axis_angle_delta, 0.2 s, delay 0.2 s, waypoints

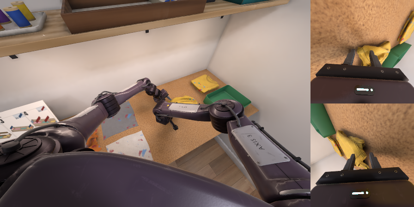R 550 -20 47, 68 -34 -65, -44 52 -73, 44. L 651 56 31, 26 -58 -77, 50 -60 62, 44. Base. Camera 123 22 712, 57 15 -81, 26 -97 0

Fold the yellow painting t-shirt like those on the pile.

right position: 0.6 -0.5 0.0; rotation: 0.96 0.19 -0.20 0.8
left position: 0.6 -1.2 -0.5; rotation: -0.80 -0.59 0.01 1.8; gripper: 4.1
base: 0.0 0.0 0.0
